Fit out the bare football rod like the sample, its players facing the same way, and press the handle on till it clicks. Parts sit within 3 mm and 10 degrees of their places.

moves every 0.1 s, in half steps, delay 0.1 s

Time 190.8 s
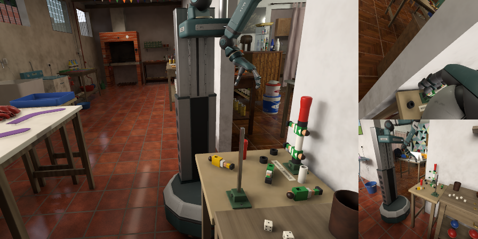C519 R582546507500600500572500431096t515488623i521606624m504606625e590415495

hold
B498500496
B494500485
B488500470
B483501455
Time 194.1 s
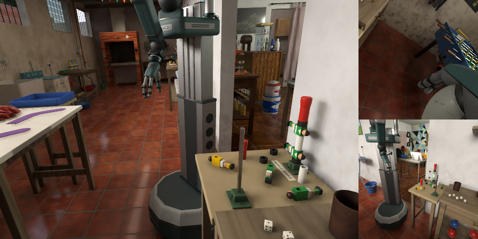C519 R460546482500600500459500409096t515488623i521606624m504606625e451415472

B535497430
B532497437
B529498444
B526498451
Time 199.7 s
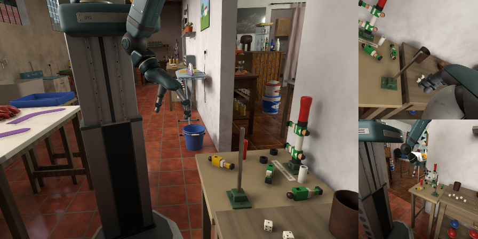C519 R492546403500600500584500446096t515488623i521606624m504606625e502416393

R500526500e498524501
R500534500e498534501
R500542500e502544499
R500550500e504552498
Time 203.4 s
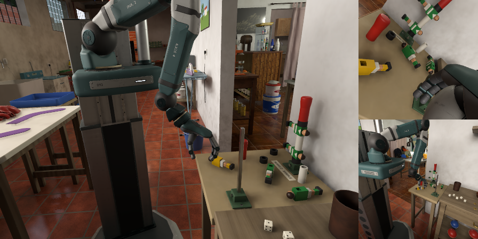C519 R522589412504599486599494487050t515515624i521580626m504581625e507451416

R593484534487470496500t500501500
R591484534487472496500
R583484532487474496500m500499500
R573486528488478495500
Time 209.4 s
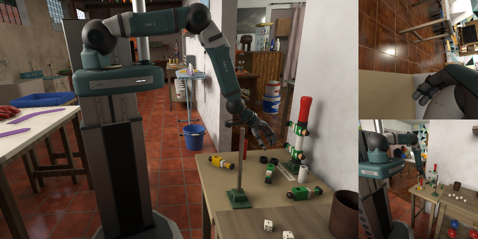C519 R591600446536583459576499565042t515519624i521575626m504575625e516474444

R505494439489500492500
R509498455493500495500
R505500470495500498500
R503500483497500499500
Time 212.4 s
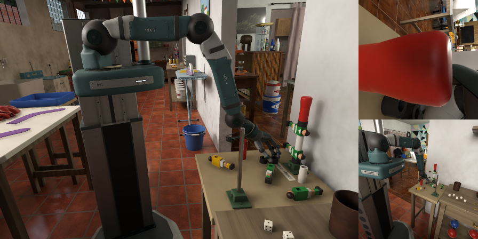C519 R592607436540579453576500565024t515526624i521564625m504566625e517481439

R473426482500504500500
R456424471501506502500
R444428461501508502500
R441430458501508502500
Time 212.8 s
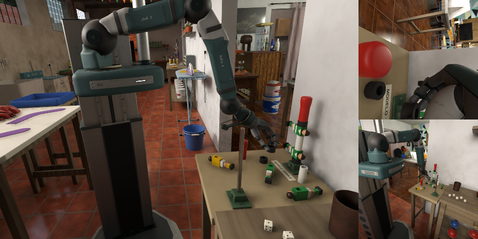C519 R583591430538579452579499561024t515526624i522564625m504566625e514463436

R438432457501508502500
R437430456500510500500
R437430456500510500500
R440432456501510502500
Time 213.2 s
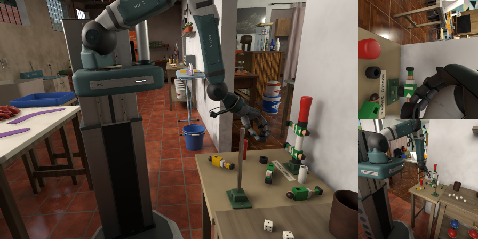C519 R569575422535579450583499556024t515526624i522564625m504566625e507446431

R440432456501512502500
R439432455501512502500
R440432452501512502500
R444434443501516502500
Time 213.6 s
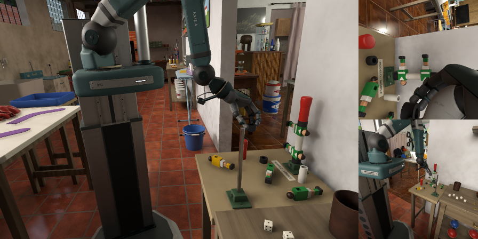C519 R556560413530580448587499549024t515526624i522564625m504566625e495430427

R450438436501518502500
R454446427501520502500
R462452421500520500500
R473462420500520500500
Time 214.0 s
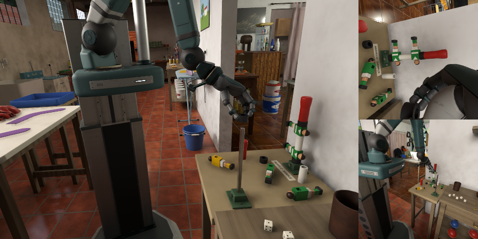C519 R546548398522581445593499536024t515526624i522564625m504566625e482420422

R482474424501518502500
R488484441501514502500
R494490461500508500500
R496494479
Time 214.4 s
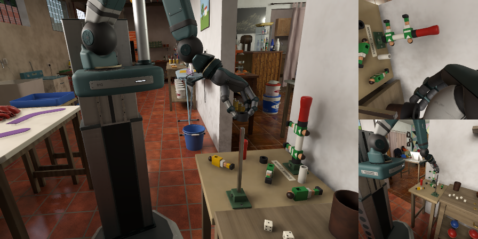C519 R543544386515581444597500526024t515526624i522564625m504566625e477417418

R498498492498502501500
R498500496
hold
hold
hold
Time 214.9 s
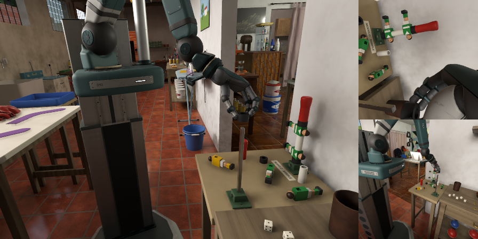C519 R542544385515581443597500525024t515526624i522564625m504566625e477417418

R501512502500500496500
R502526504498500492500t503521494i498485495m501492497
R501528502
R500522500
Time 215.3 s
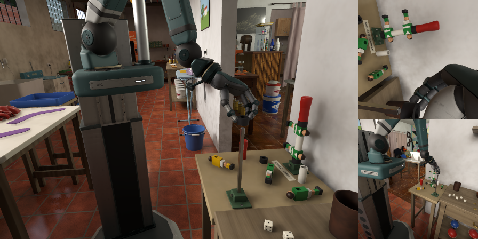C519 R543548385517580442597497525024t516526624i521564625m504565625e481421416

R500518500
R498516501
hold
hold
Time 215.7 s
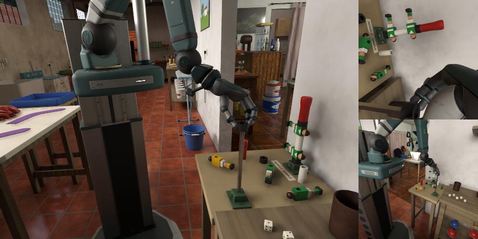C519 R543551385517580442597497525024t516526624i521564625m505565625e484423415

R500500500
R500500500
R500504500
R500522500
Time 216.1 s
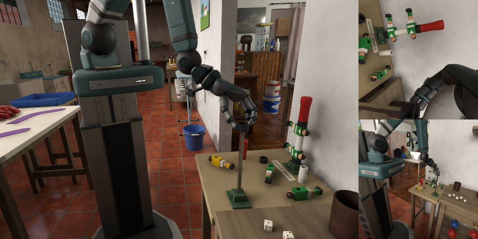C519 R543552385517580442597497525024t516526624i521564625m505565625e484423415

R500542500
R500564500
R500580500
R500586500
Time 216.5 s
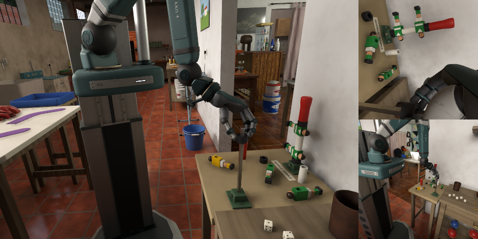C519 R543565385517580442597497525024t516526624i521564625m505565625e493434411

R500586500
R500586500
R500586500t501521494m500493497
R501586502
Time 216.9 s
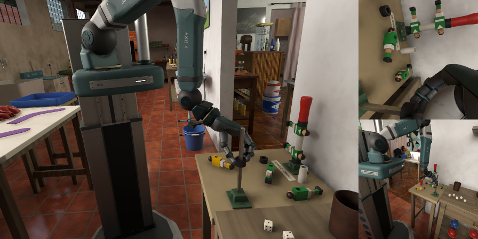C519 R543584385517580442597497525024t516526624i521564625m505565625e504452407

R501584502
R500576500
R500564500
R501546502
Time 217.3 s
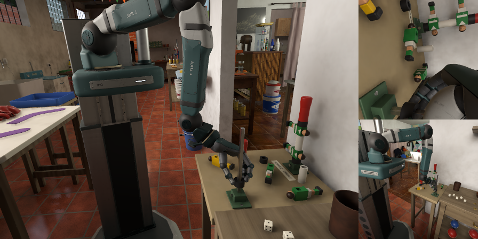C519 R543601385517580442597497525024t516526624i521564625m504565625e509469404

R501528502
R498512501
hold
R500502500
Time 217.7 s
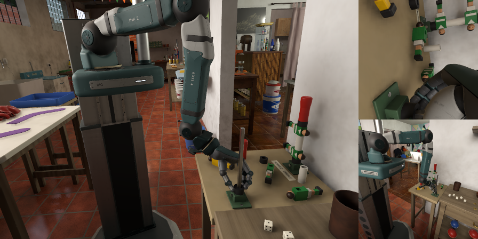C519 R543604385518580442597497525024t515526624i521564625m504565625e510473404

hold
Rt501516496i500489497m500494498
R500500500t500505499i500496499m500498499
R500498500t500499500i500501500m500501500
Rt500497500i500503500m500503500
R500498500t500495500i500505500m500505500
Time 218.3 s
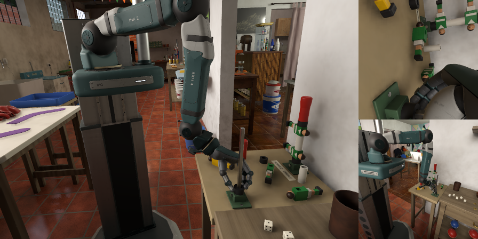C519 R543604385517580442597497525027t515524624i521566626m504567625e510472404

R500496500t501484500i500519500m500518500
R502496504t501480500i500523500m500522500
R503492519502496499500t500484500i500518500m500517500
R507488537500492500500t500492500
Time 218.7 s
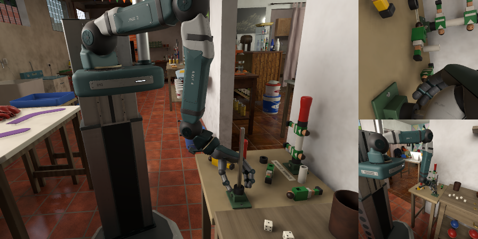C519 R543604386518580443597497525062t515508625i521585626m504585626e510471405

R516484554500484504500t500498500
R526482565500480509500
R536482562498478514500
R544486556497478521500
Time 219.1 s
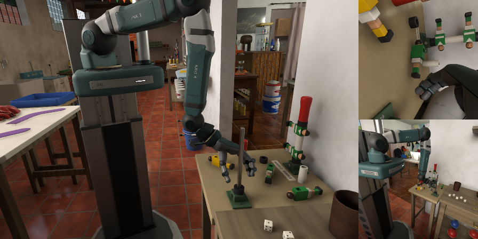C519 R548600398521581445593501537070t515504624i521589626m504589625e512466415

R547488548498478523500
R546488546497478524500
R546490546497478524500
R547490544497480524500
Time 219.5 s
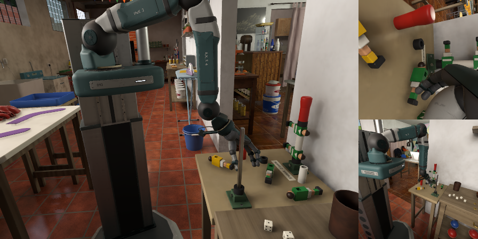C519 R557598408516582446583518552070t515504624i521589626m504589625e512460423

R547488544497480524500
R545490544497480524500
R541492542497482521500
R535492534498484519500
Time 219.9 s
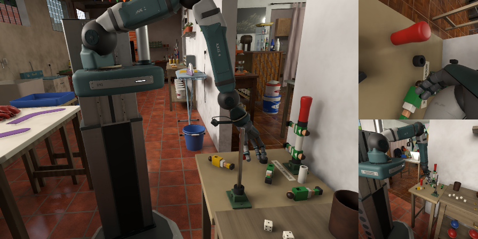C519 R567596417509583446569534564070t515504624i521589626m504589625e512459430

R523494524497488513500
R515496517499492507500
R507498510
R502500504
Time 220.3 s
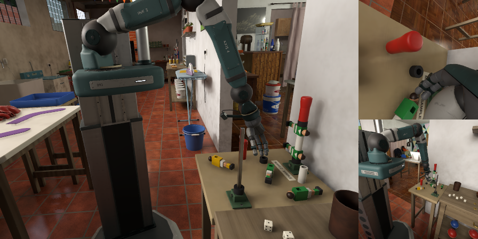C519 R572594422506583445561541568070t515504624i521589626m504589625e513460432

hold
R500500500500500500500
hold
R500502500
R500520500
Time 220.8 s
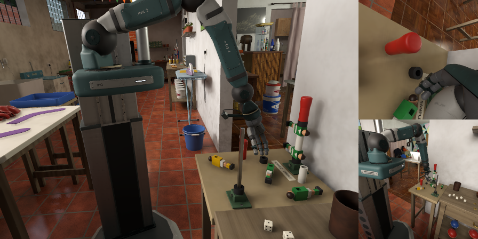C519 R572595422506583445561541568070t515504624i521589626m504589625e513460432

R499538498
R501548497501502502500
R505548497
R516532492502504499500
